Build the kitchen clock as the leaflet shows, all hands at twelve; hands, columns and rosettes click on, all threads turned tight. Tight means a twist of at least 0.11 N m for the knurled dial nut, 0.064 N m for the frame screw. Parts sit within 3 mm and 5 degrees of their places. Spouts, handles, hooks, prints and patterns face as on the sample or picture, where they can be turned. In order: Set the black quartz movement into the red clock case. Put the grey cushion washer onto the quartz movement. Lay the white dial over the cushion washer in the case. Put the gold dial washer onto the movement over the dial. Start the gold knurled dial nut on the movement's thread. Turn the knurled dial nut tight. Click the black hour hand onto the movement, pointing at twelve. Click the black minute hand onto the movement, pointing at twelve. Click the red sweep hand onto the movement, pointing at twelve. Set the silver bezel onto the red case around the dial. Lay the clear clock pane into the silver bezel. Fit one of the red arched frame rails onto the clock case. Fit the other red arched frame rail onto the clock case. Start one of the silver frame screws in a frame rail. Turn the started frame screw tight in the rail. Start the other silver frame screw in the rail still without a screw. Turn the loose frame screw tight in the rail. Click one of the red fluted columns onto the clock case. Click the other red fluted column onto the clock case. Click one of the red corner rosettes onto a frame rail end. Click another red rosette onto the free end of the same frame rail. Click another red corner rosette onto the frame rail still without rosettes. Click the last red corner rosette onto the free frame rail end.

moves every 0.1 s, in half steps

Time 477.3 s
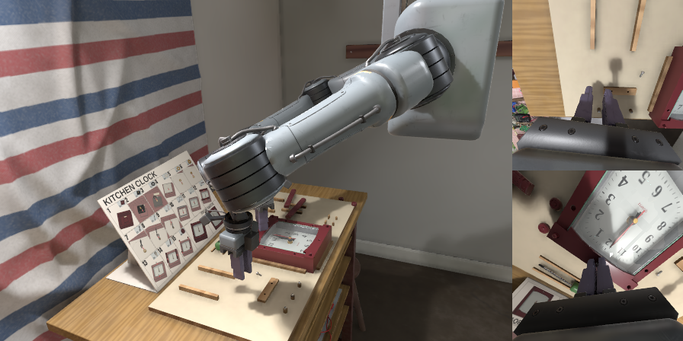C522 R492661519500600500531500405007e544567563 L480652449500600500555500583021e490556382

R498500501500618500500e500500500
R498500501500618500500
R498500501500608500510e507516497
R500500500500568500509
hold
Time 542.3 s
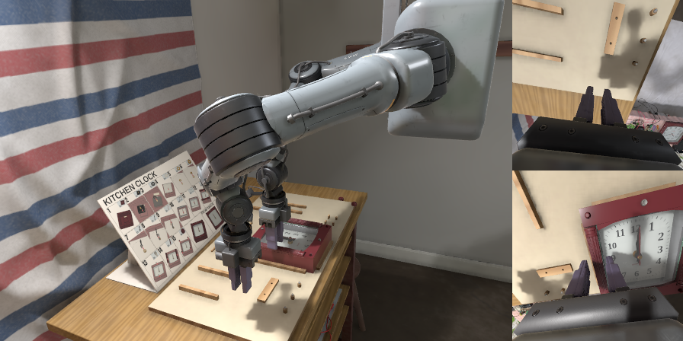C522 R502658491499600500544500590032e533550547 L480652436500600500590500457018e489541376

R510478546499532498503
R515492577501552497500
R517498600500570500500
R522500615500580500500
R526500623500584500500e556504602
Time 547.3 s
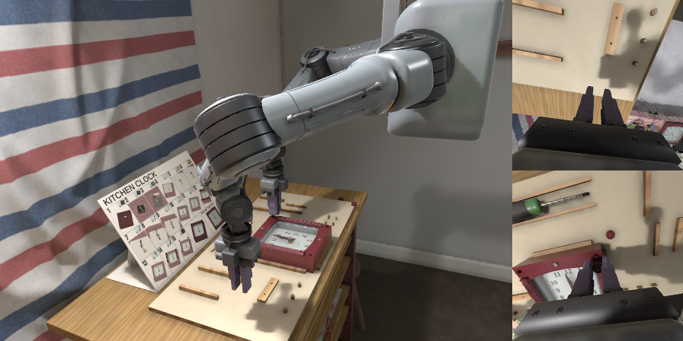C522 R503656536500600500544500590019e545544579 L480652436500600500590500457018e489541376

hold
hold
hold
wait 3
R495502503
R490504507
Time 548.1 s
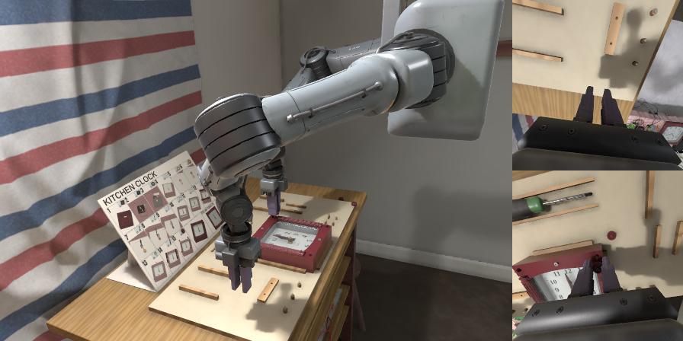C522 R503657536500600500543500590019e545544579 L480652436500600500590500457018e489541376

R486504509
R487504506
R492506502498500501500
R498510501
R499512503
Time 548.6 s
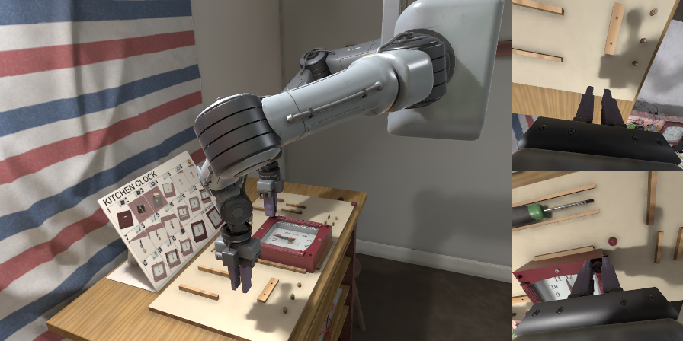C522 R500659538500600499543500590019e545545578 L480652436500600500590500457018e489541376

R500510500
hold
R500502500
hold
hold
R500506500
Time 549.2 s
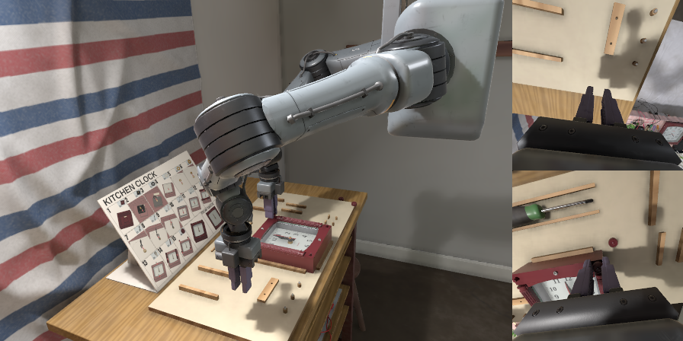C522 R500660538500600499543501590019e545546578 L480652436500600500590500457018e489541376

R500512500
R500516500
R500520500
hold
hold
hold
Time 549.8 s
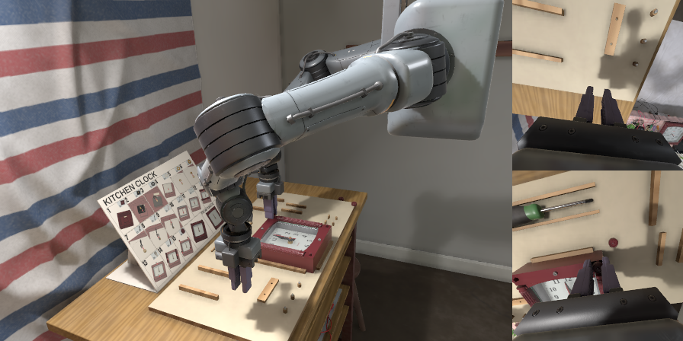C522 R500660538501600499543500590019e544547577 L480652437500600500590500457018e489541376

hold
R502520499501502502500
hold
hold
R500508500
R500496500
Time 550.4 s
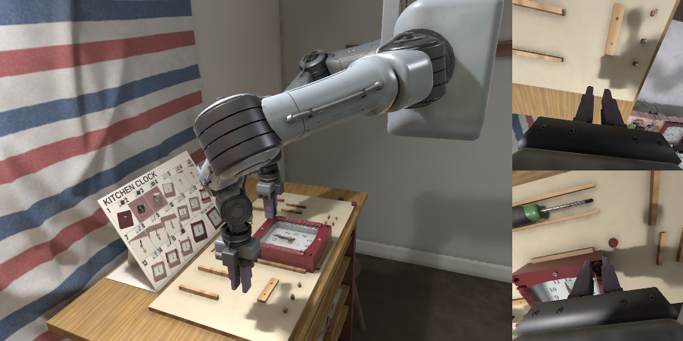C522 R500660538500600500543500590019e544547577 L480652436500600500590500457018e489541376

R500494500
hold
hold
hold
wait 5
R498500501
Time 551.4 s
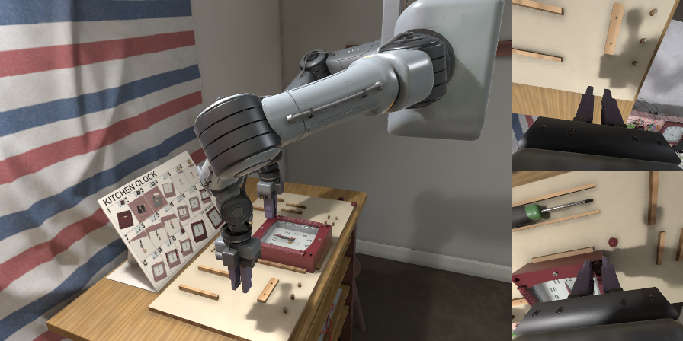C522 R500660538500600500544500590019e545546578 L480652436500600500590500457018e489541376

R498504501500500500513
hold
hold
hold
hold
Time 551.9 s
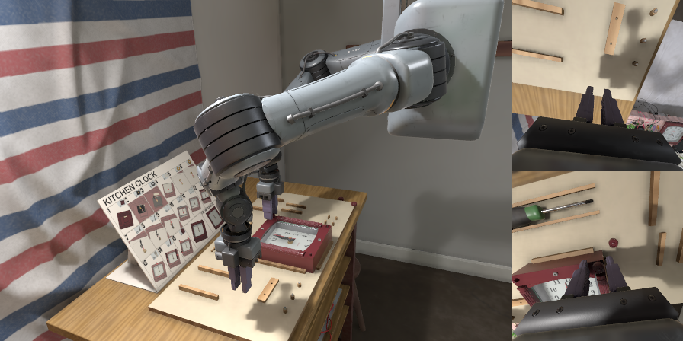C522 R500660538500600500544500590032e545547578 L480652436500600500590500457018e489541376

hold
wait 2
R503478501
R502458504500502500500
R497462523500514500500
R500482544500528500503
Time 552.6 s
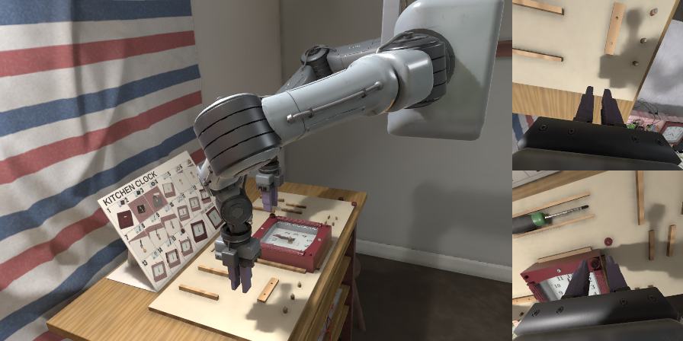C522 R500653541500600500550500586032e546543581 L480652436500600500590500457018e489541376

R501508550500534500500
R500534544500530500500
R500556524500516500500e501530493
R500564509500506500500
R499550498
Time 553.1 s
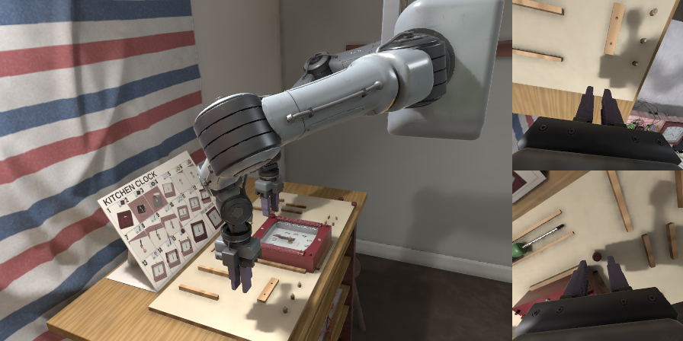C522 R500665549500600500565500576035e549549582 L480652436500600500590500457018e489541376

R502532499
R500514500
hold
hold
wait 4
R500506500
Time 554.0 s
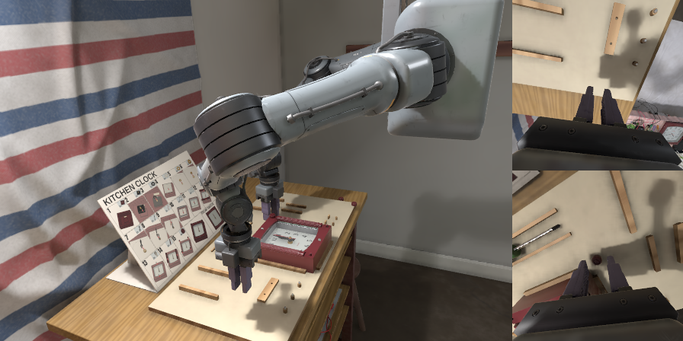C522 R500668549500600500565500576035e549552581 L480652436500600500590500457018e489541376

R500510500
R499518498
R497522499500498500500
R500520500
R500512500
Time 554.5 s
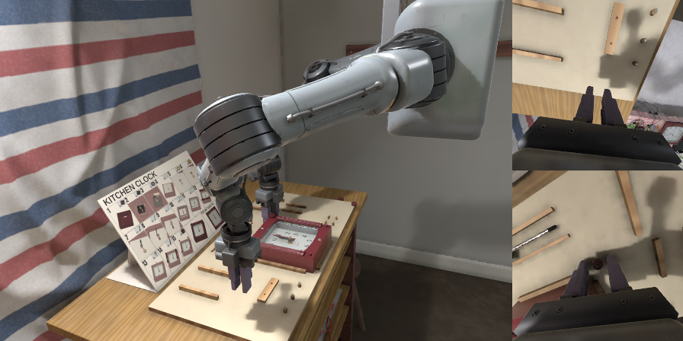C522 R500673549500600500564500577035e548555579 L480652436500600500590500457018e489541376

R500506500
hold
hold
R500500500502500499465
hold
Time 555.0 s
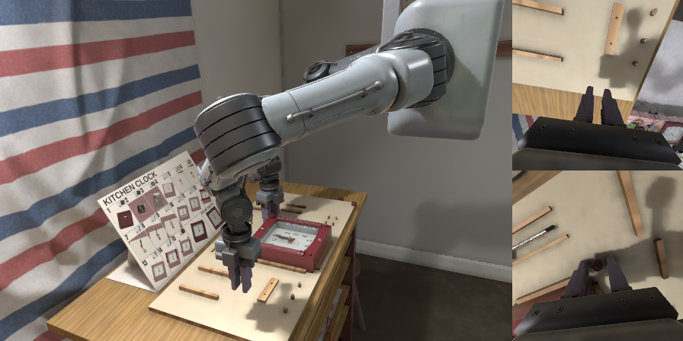C522 R500674549500600500564500577035e548556578 L480652436500600500590500457018e489541376

hold
hold
hold
hold
hold
hold
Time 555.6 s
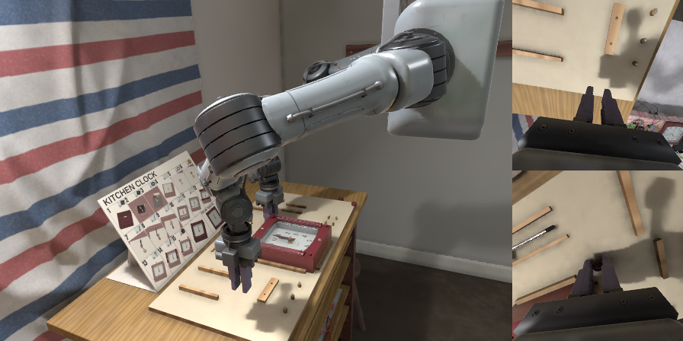C522 R500674549500600500564500577019e548556578 L480652436500600500590500457018e489541376

R500484500
R500466500
R497438499
R496420491
R491422471499496498500
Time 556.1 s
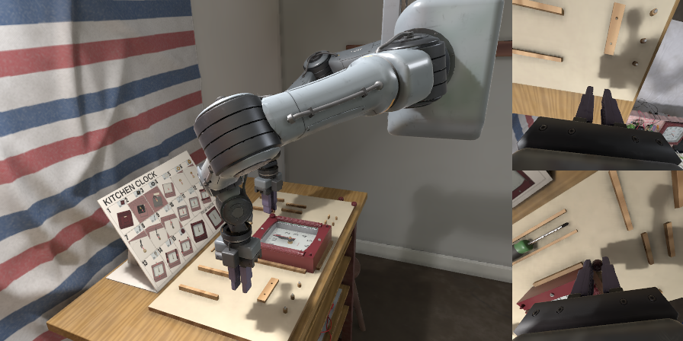C522 R499659547500600500564500577019e548548582 L480652437500600500590500457018e489541376

R486438445499492498500e478464481
R477464412500486500500e459480449
R470486388500484500500
R468498374500482500500
R466500375500482500500
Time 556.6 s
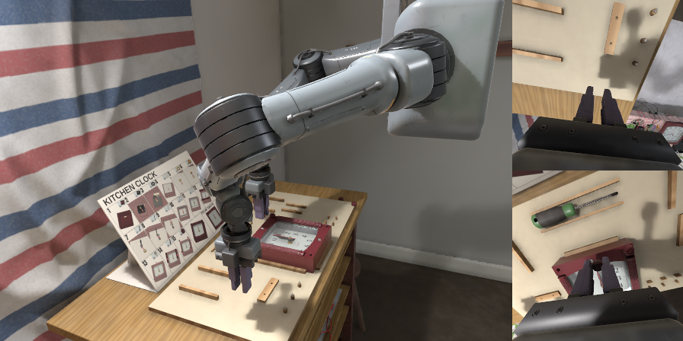C522 R493652523500600500554500584019e538544567 L480652436500600500590500457018e489541376

R469504384500484500500
R474508400500486500500
R483520429500490500500
R489528457498492501500
R494522483
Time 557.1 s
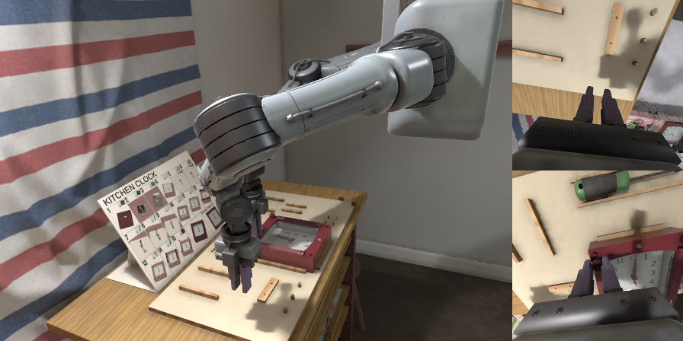C522 R487657499501600500543500590019e532550544 L480652436500600500590500457018e489541376

hold
hold
hold
hold
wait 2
R495502503
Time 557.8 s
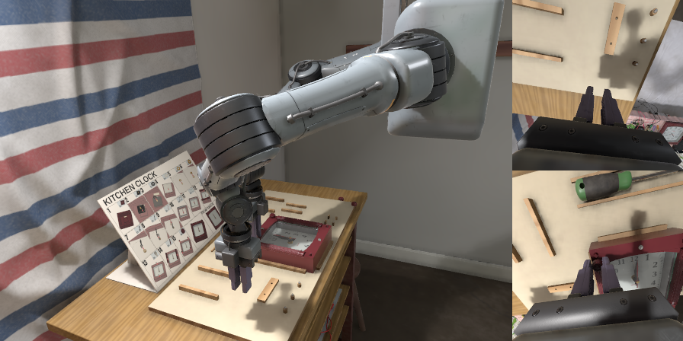C522 R486657499500600500543500590019e532550543 L480652436500600500590500457018e489541376

R489504505
R486504504
R486504504503502501500
R493508503
R498512501500500500500
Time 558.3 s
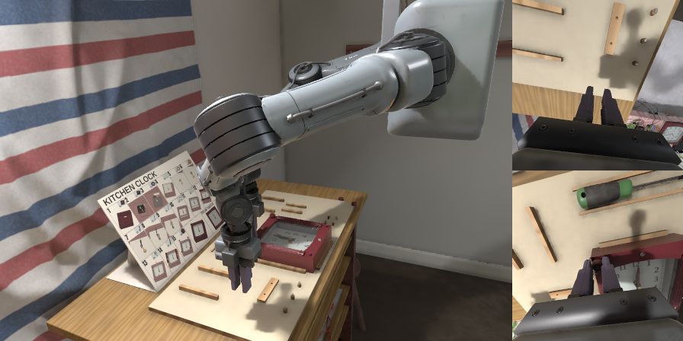C522 R483659500500600501544499590019e532551541 L480652436500600500590500457018e489541376

R500512500
R500510500
R500506500
hold
hold
R500506500
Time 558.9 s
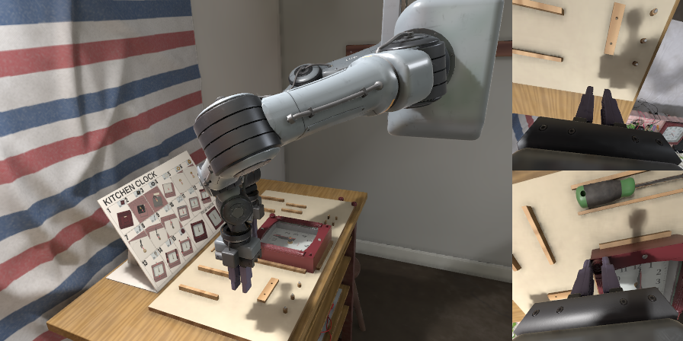C522 R483660500500600500543500590019e532553540 L480652436500600500590500457018e489541376

R500512500
R500516500
R500522500
hold
hold
hold
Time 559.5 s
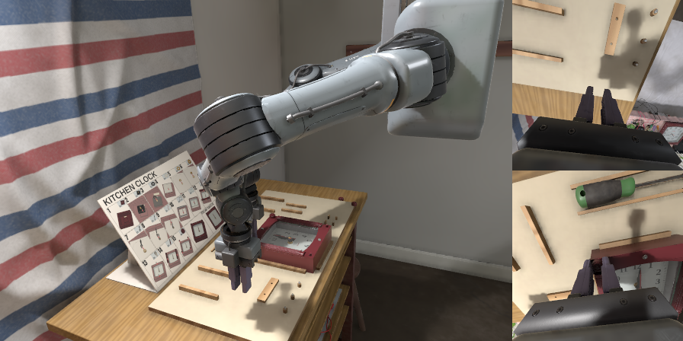C522 R483660500501600501543499590019e532553539 L480652437500600500590500457018e489541376

hold
hold
R500508500
R500498500
R500494500
hold
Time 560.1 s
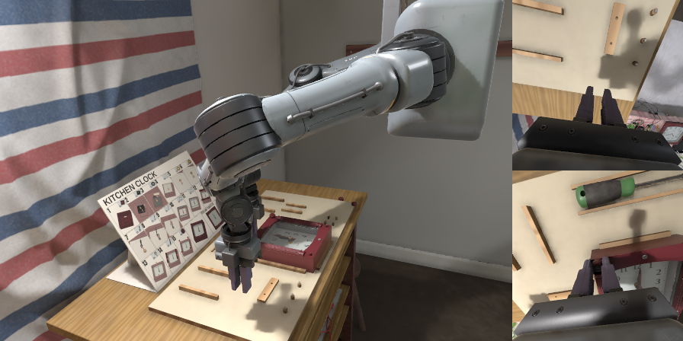C522 R483660500500600500543500590019e532553540 L480652436500600500590500457018e489541376

hold
hold
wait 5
R498502501
R498504501500500500513
R500502500
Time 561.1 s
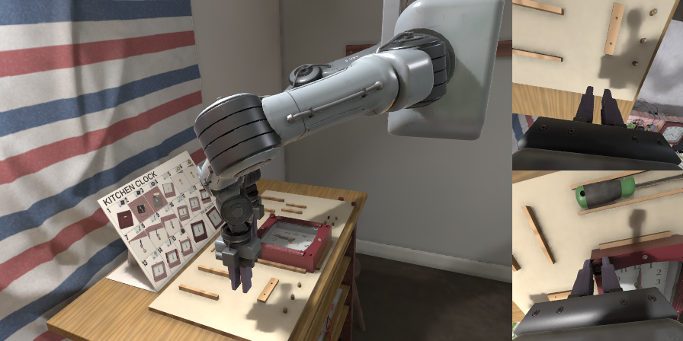C522 R483660500500600500543500590019e532553540 L480652436500600500590500457018e489541376

hold
hold
hold
hold
R500476500
R504454505500502500500e493464523
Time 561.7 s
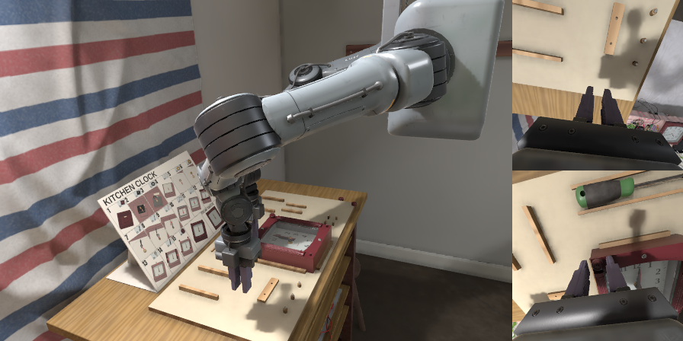C522 R484658500500600500543500590032e532552541 L480652436500600500590500457018e489541376

R519460518500506500500
R539480533500512500503
R565492549500520500500
R583498565500526500500
R597500576499530498500
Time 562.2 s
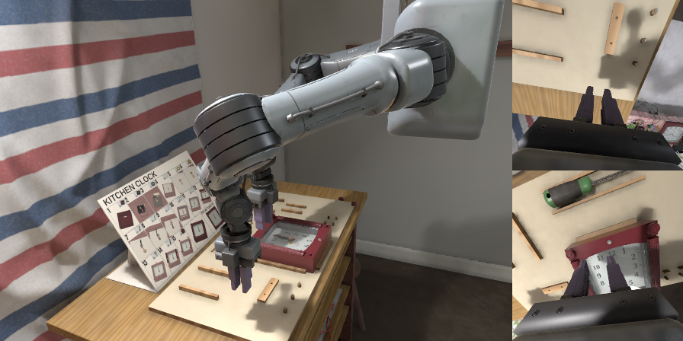C522 R497652511499600501556500583035e536547562 L480652436500600500590500457018e489541376

R603500580499532498500
R604500582500532500500e563496603
R603502580500530500500
R603500580499530498500
R604500582501532497500
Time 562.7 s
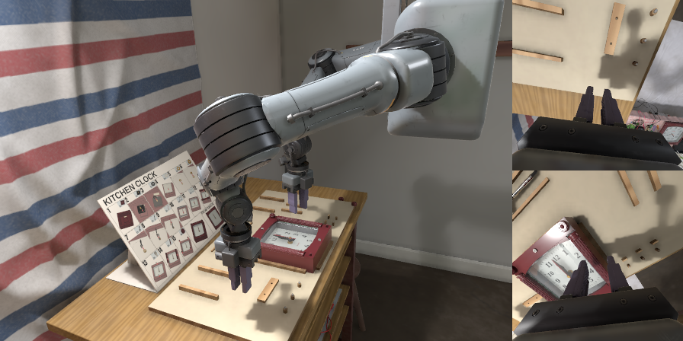C522 R525652533499600500579500562035e555547591 L480652436500600500590500457018e489541376

R604500582502532499500
R603502580500532500500e608488576
R603502580499532498500e617486567
R601500581499532498500e631486559
R601500581500532500500e641482547
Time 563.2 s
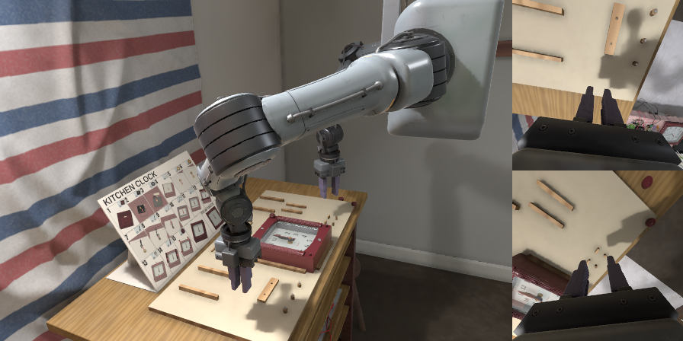C522 R554652556500600500594500534035e587544610 L480652436500600500590500457018e489541376

R601502581500532500500
R591514573500528500500
R579530561500524500500e622504501
R556552545502516499500e571514496
R533566529502510499500e519516498
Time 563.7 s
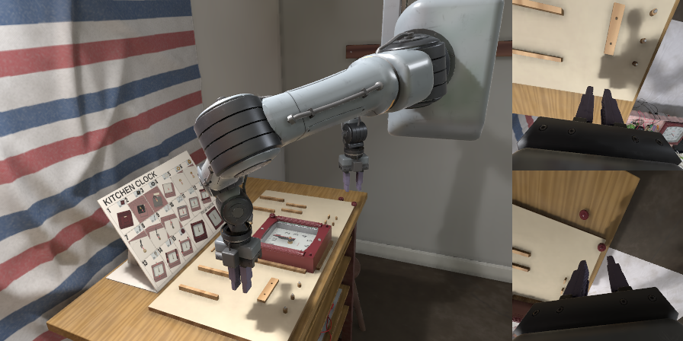C522 R577659574500600500599500510035e621543614 L480652436500600500590500457018e489541376

R513556514
R503536503
R500518500
hold
hold
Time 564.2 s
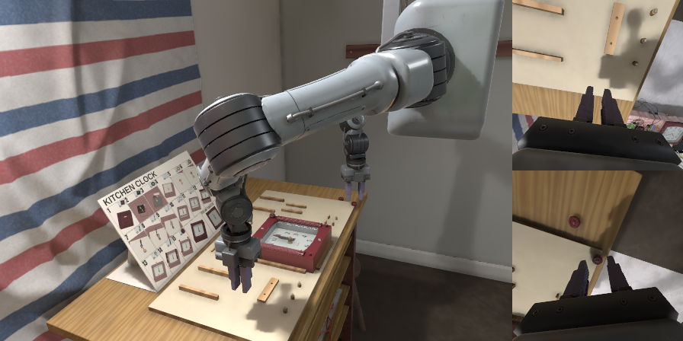C522 R579668576500600501600500508035e619546614 L480652436500600500590500457018e489541376

hold
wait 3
R500504500
R500510500
R500518500498500501500
R500524500
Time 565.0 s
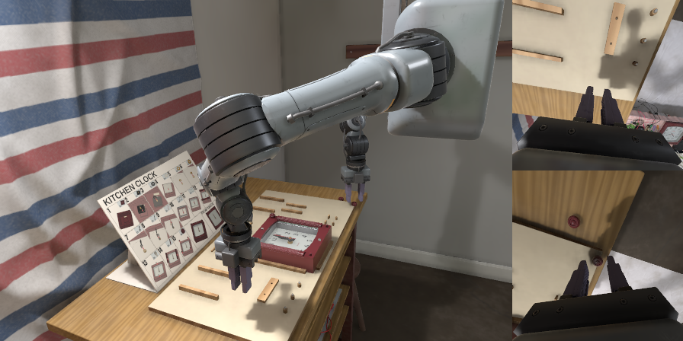C522 R579670576500600500600500508035e618547614 L480652436500600500590500457018e489541376

R500520500e498516496
R500512500e505512497
Re504506498
hold
R498500501500500500465
hold
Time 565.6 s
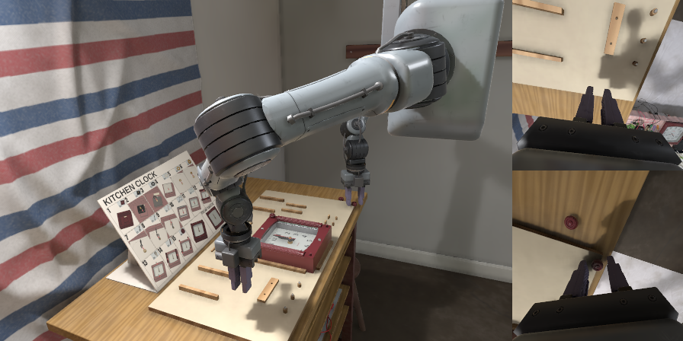C522 R579673576500600500600500508035e618549613 L480652436500600500590500457018e489541376

hold
hold
hold
hold
hold
hold
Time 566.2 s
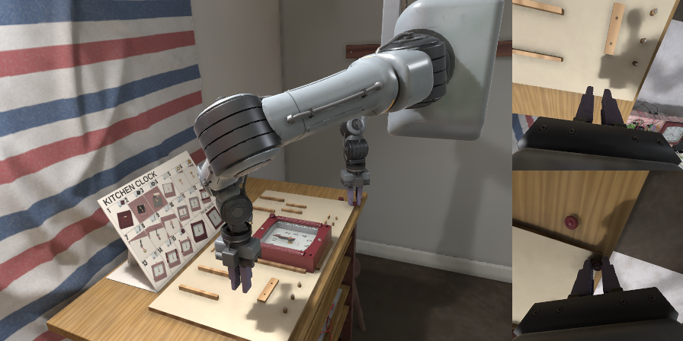C522 R579673576500600500600500508019e618549613 L480652436500600500590500457018e489541376

R500488500
R499470498
R492448488500494500500
R487432471500486500500
R472438449500476500500
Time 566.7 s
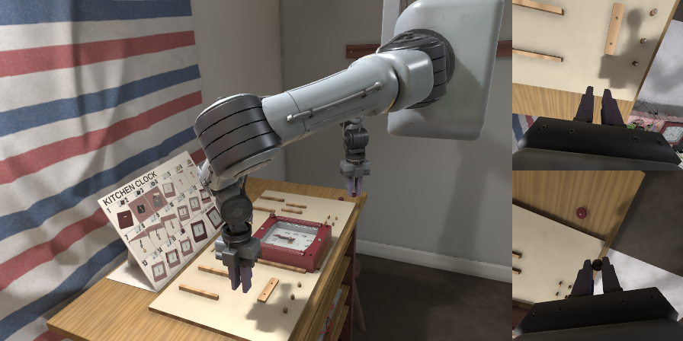C522 R577661572499600500599501516019e620546614 L480652436500600500590500457018e489541376

R459456426499464498500
R450478406499454498500
R443492396500448500500e360536474
R443500390500446500500e346536457
R441500391500446500500
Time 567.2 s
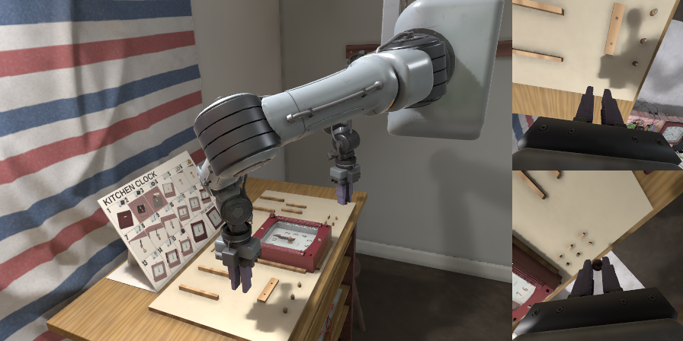C522 R562656545500600500581500559019e589553609 L480652436500600500590500457018e489541376

R443500390500446500500
R443500392500448500500
R449500403500454500500
R458500418500460500500e418510428
R470500444500472500500e445502448
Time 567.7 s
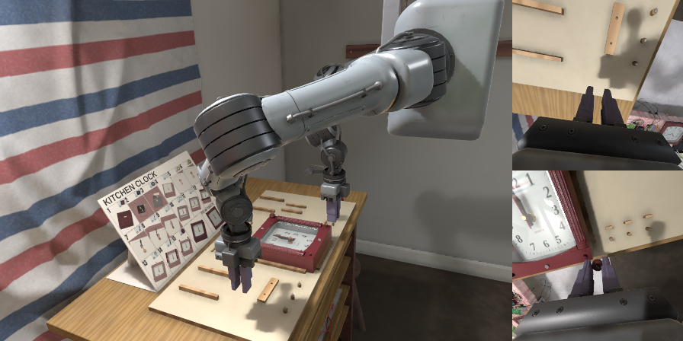C522 R548656518500600500548500588019e558560588 L480652436500600500590500457018e489541376

R482500466500484500500
R493500485498492501500
R498500496
hold
hold
hold
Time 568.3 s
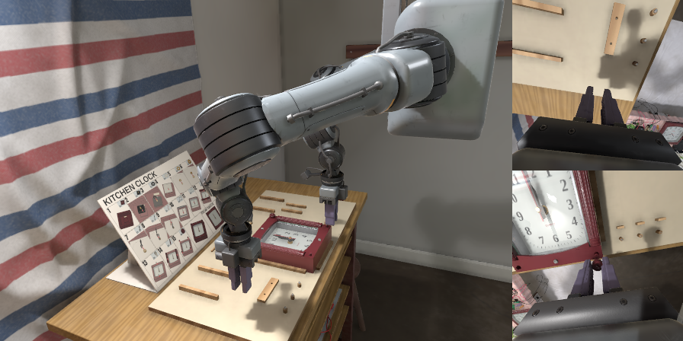C522 R546656515500600500543500590019e554560584 L480652436500600500590500457018e489541376

R500500500
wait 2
R495502503
R489504505
R486504509502500499500
R488506508
R493508503
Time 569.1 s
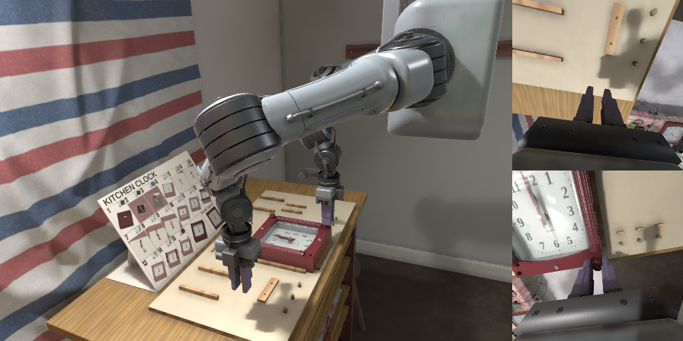C522 R544657517500600500543500590019e554560584 L480652436500600500590500457018e489541376

R498510501
R500512500
R500510500
R500506500
hold
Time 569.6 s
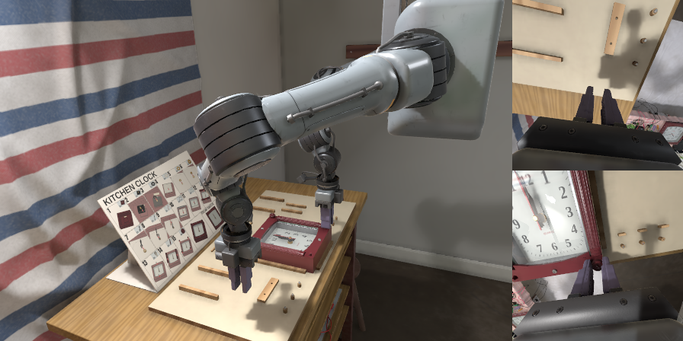C522 R544660517500600500543500590019e555561583 L480652436500600500590500457018e489541376

hold
R500506500
R500512500
R500516500
R500520500
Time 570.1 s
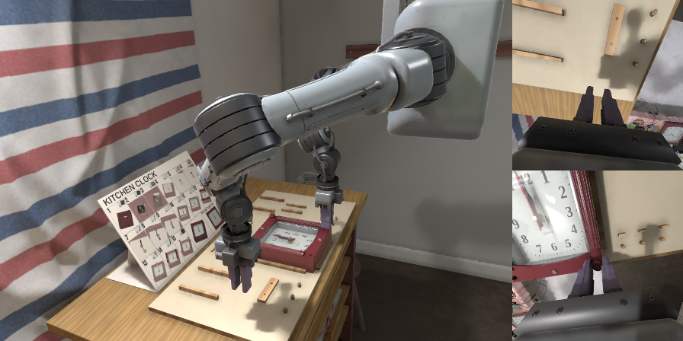C522 R544660517500600500543500590019e555561583 L480652437500600500590500457018e489541376

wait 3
R500522500
hold
hold
R500508500
R500496500
R500494500
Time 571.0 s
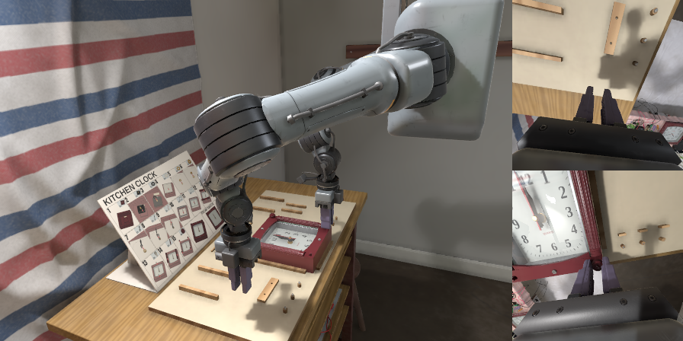C522 R544660517500600500543500590019e555561584 L480652436500600500590500457018e489541376

hold
hold
hold
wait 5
R500502500
R500504500500500500513
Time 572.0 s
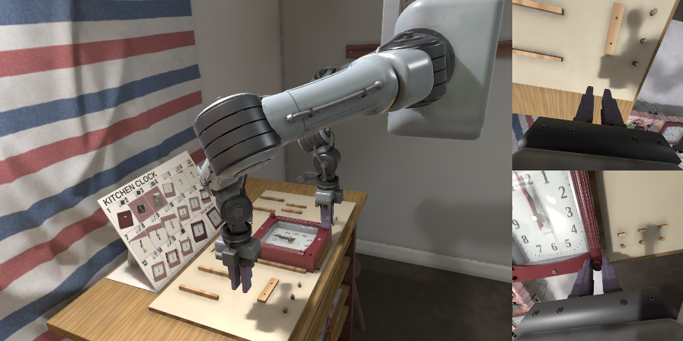C522 R544660517500600500543499590019e555561583 L480652436500600500590500457018e489541376

hold
hold
hold
hold
hold
R501478502
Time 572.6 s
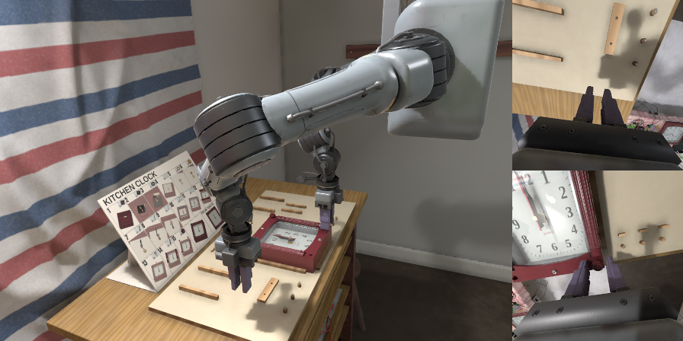C522 R543660517500600500543500590032e555561583 L480652436500600500590500457018e489541376

R503456505500504500500
R506460522500510500500
R513478538500518500503
R524492566500532500500
R532498589500544500500e577478572
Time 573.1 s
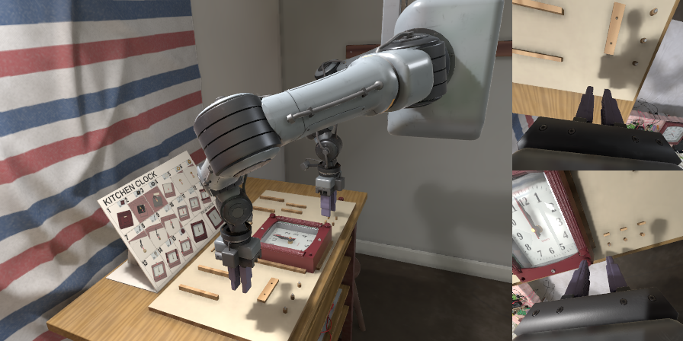C522 R546652523500600500553500585032e561556593 L480652436500600500590500457018e489541376

R538500606500550500500
R539500612500554500500
R540500616500556500500
R540500616500556500500
R541500618500556500500
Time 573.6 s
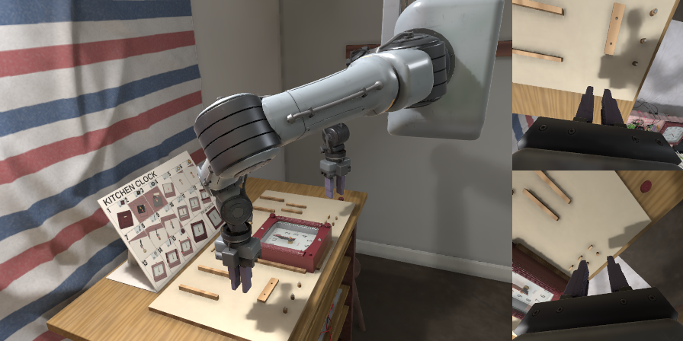C522 R557652557500600500590500543035e594548611 L480652436500600500590500457018e489541376

R540500616500556500500e616464523
R539504614500554500500
R538512610500554500500
R535534594502546499500
R526554576502536499500
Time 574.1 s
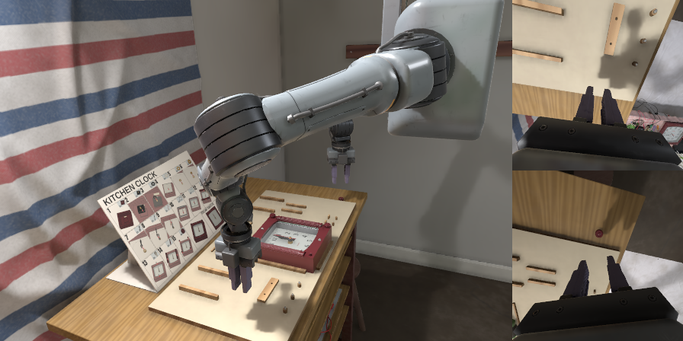C522 R568656587500600500600500494035e621542615 L480652437500600500590500457018e489541376

R515566548500522500500
R510568526500512500500
R504554509
R501532502
R498514501
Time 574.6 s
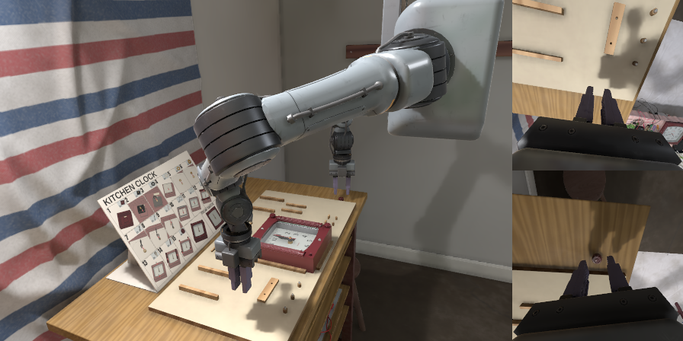C522 R571671595501600500598499482035e619547614 L480652436500600500590500457018e489541376

R500504500
hold
hold
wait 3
R498504501
R498510501
